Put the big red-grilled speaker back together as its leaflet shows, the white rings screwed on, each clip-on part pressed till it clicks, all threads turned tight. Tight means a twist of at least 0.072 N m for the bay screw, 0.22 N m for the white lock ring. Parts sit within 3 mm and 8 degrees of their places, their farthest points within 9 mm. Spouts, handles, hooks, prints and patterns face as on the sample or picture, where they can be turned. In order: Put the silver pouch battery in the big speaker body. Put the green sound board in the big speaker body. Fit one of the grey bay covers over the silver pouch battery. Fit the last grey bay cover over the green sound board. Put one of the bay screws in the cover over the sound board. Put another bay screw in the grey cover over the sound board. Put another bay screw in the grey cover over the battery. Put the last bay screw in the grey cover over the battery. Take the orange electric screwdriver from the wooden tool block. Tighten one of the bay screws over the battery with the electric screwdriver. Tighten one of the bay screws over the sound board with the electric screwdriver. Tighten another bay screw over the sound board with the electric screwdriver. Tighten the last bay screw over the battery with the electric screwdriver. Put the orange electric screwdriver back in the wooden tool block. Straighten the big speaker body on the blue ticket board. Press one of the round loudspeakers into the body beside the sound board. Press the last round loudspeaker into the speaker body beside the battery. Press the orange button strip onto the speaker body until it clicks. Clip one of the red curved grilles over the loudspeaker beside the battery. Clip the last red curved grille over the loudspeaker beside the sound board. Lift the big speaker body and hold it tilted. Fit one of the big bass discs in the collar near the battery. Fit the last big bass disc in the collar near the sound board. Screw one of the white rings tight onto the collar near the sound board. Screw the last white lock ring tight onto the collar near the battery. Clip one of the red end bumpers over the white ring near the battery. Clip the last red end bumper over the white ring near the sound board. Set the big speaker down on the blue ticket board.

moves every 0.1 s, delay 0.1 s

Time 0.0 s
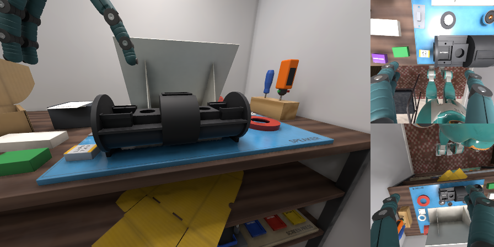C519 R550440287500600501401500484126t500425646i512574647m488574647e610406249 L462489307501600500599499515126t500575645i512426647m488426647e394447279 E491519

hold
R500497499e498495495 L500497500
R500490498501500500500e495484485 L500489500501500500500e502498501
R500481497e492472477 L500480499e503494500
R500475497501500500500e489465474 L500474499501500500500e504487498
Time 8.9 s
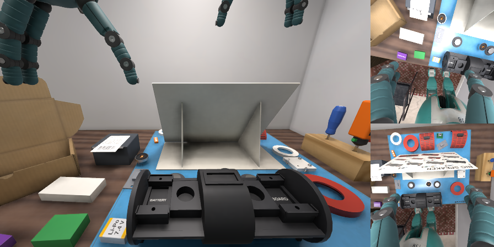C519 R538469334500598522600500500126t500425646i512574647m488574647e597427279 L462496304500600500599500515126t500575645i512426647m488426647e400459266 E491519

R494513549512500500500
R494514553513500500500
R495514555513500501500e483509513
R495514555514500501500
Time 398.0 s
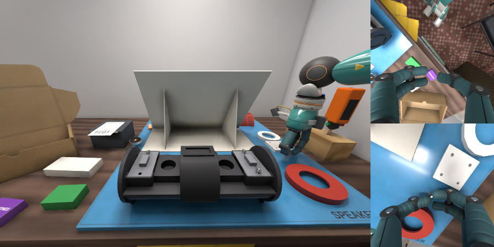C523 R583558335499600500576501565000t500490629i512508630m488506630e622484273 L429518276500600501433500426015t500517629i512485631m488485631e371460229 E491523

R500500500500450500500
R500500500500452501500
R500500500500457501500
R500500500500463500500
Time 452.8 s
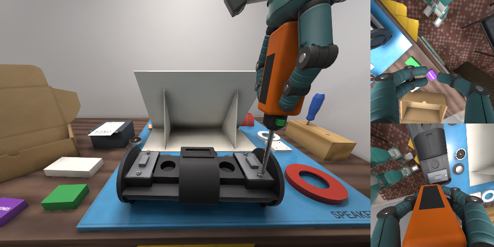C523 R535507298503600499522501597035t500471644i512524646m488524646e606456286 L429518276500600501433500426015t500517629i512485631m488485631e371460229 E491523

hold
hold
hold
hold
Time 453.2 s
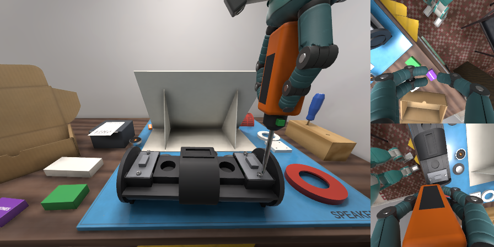C523 R535507298503600499522501597035t500471644i512524646m488524646e606456286 L429518276500600501433500426015t500517629i512485631m488485631e371460229 E491523

hold
hold
hold
R501505500501501500500
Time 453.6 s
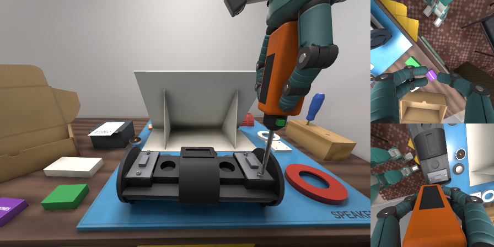C523 R535507298503600499522501597035t500471644i512524646m488524646e606456286 L429518276500600501433500426015t500517629i512485631m488485631e371460229 E491523

hold
hold
R501505501501500499500
hold
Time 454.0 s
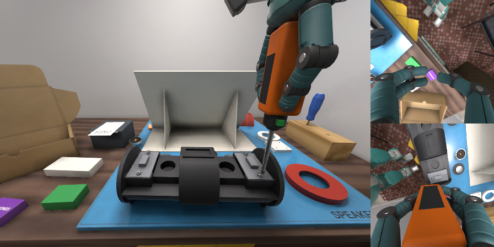C523 R535507298503600499523501597035t500471644i512524646m488524646e606456286 L429518276500600501433500426015t500517629i512485631m488485631e371460229 E491523

hold
hold
hold
hold
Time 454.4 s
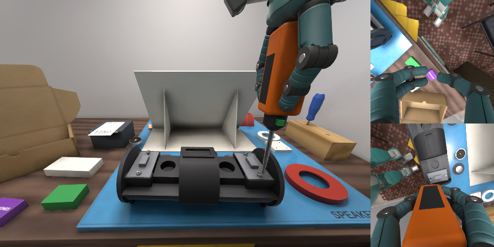C523 R535507298503600499523500597035t500471644i512524646m488524646e606456286 L429518276500600501433500426015t500517629i512485631m488485631e371460229 E491523

hold
hold
hold
hold
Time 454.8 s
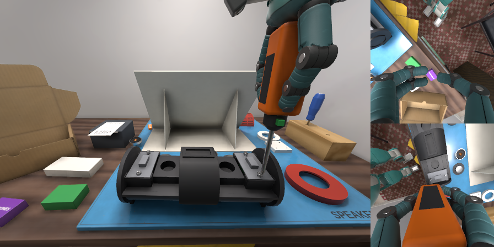C523 R535507298503600499523500597035t500471644i512524646m488524646e606456286 L429518276500600501433500426015t500517629i512485631m488485631e371460229 E491523

hold
Rm500473489
hold
hold
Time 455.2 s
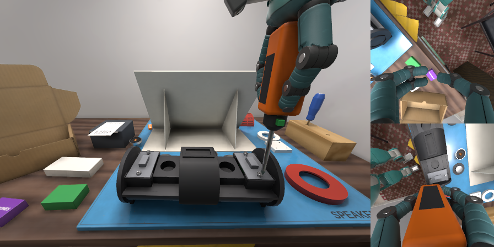C523 R535507298503600499523500597035t500471644i512524646m488524646e606456286 L429518276500600501433500426015t500517629i512485631m488485631e371460229 E491523

hold
hold
hold
hold
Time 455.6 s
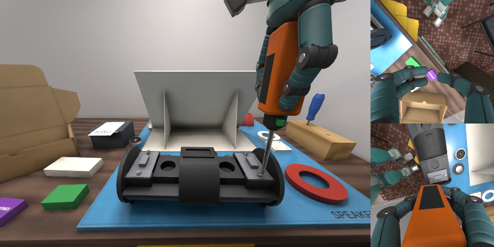C523 R535507298503600499523500597035t500471644i512524646m488524646e606456286 L429518276500600501433500426015t500517629i512485631m488485631e371460229 E491523

hold
hold
hold
R501503500501501500500
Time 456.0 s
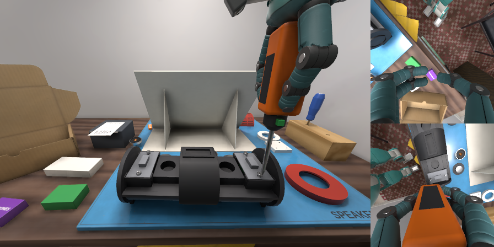C523 R535507298503600499523500597035t500471644i512524646m488524646e606456286 L429518276500600501433500426015t500517629i512485631m488485631e371460229 E491523

R501501500
R501501501
R501500501501500499500
R500496500
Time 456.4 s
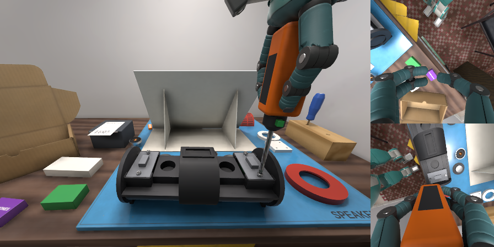C523 R535507298503600499524500597035t500471645i512524646m488524646e606456286 L429517276500600501433500426015t500517629i512485631m488485631e371460229 E491523

R500494500
R500494500
R500495500
hold
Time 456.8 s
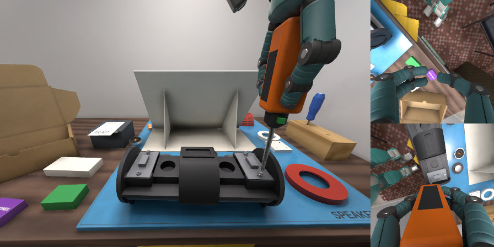C523 R535505298504600500524499597035t500471645i512524646m488524646e606455286 L429517276500600501433500426015t500517629i512485631m488485631e371460229 E491523

hold
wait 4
R500500500
hold
hold
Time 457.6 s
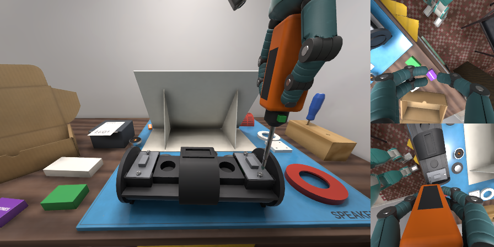C523 R535505298504600500524499597035t500471645i512524646m488524646e606455286 L429518276500600501433500426015t500517629i512485631m488485631e371460229 E491523

hold
R500500499
R500501499500500501500
hold
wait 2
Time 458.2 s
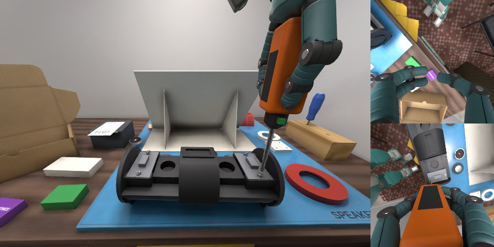C523 R535506298503600500524500597035t500471645i512524646m488524646e607455286 L429518276500600501433500426015t500517629i512485631m488485631e371460229 E491523

hold
R500499500
R500502500
R500504500
R500505500
R500506500
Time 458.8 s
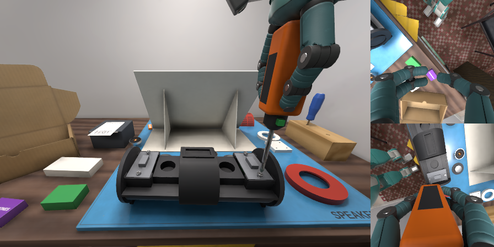C523 R535507298503600500524499597035t500471645i512524646m488524646e607456286 L429518276500600501433500426015t500517629i512485631m488485631e371460229 E491523

hold
hold
hold
hold
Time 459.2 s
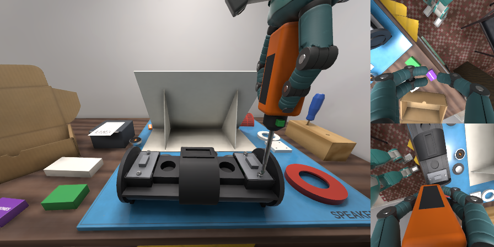C523 R535507298502600499524500597035t500471644i512523646m488524646e607456286 L429518276500600501433500426015t500517629i512485631m488485631e371460229 E491523

hold
R502505500501501499500
hold
hold
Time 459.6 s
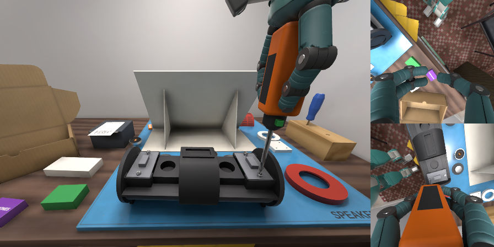C523 R535507298502600500524500597035t500471644i512523646m488524646e607456286 L429518276500600501433500426015t500517629i512485631m488485631e371460229 E491523

hold
R501504501
hold
R501505500
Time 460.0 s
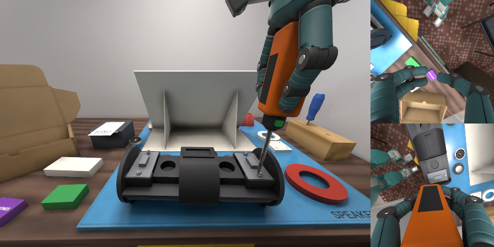C523 R535507298502600500524500597035t500471645i512523646m488524646e607456286 L429518276500600501433500426015t500517629i512485631m488485631e371460229 E491523

hold
hold
hold
R501505501
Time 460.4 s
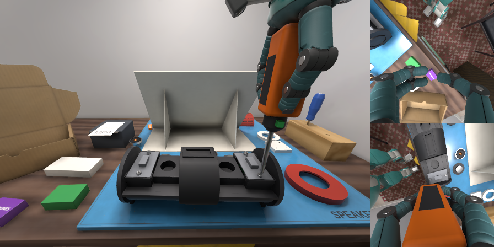C523 R535507298502600499524500597035t500471644i512523646m488524646e607456286 L429518276500600501433500426015t500517629i512485631m488485631e371460229 E491523

hold
R501505500
hold
hold
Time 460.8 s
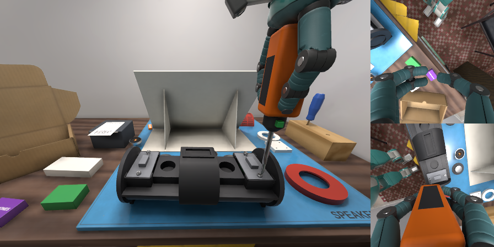C523 R535507298503600500524500597035t500471644i512523646m488524646e607456286 L429518276500600501433500426015t500517629i512485631m488485631e371460229 E491523

R501505500
hold
R501504500
R501504500500501500500
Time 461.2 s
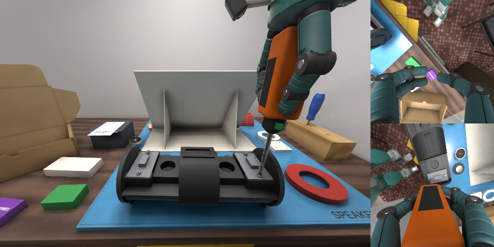C523 R535508298503600500524500597035t500471645i512523646m488524646e607457286 L429518276500600501433500426015t500517629i512485631m488485631e371460229 E491523

hold
R500505501
hold
R500499500500500500500
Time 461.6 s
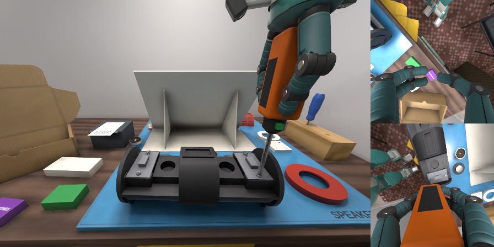C523 R535508298502600499524500597035t500471645i512523646m488524646e607457286 L429518276500600501433500426015t500517629i512485631m488485631e371460229 E491523

hold
hold
hold
hold
R499499502500498500500
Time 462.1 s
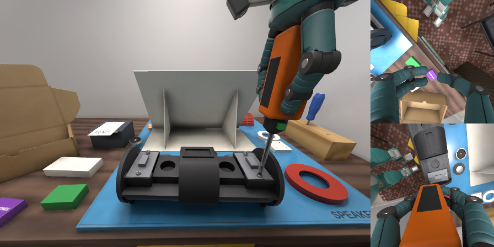C523 R535508298502600499523500597035t500471645i512523646m488524646e607457286 L429517276500600501433500426015t500517629i512485631m488485631e371460229 E491523

R498499502500494500500
R499499501500496500500
hold
R500497500501500500500
